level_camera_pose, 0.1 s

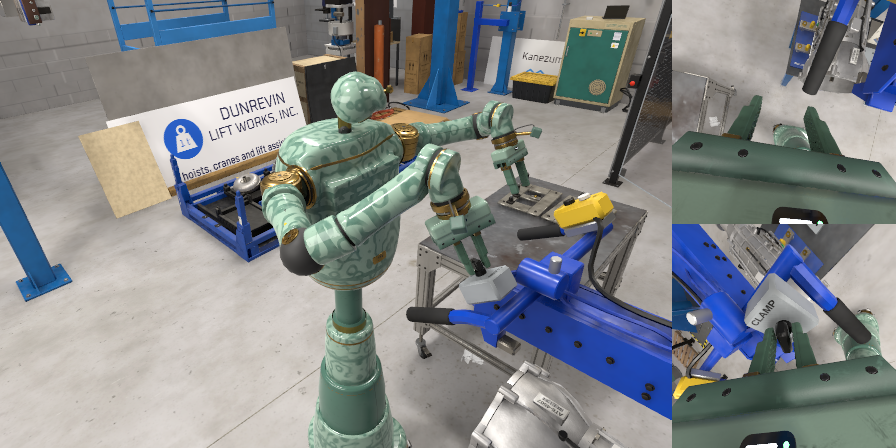R 248 504 662, 41 90 -16, -91 38 -17, 22. L 503 567 1107, 33 88 -35, -72 0 -70, 55. Base. Camera 1418, -2 52 85, 100 4 0
R562626415541590484409538483022 L626642527533588465428500430055 B500500500

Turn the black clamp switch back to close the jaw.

R562626415536592483409530470000
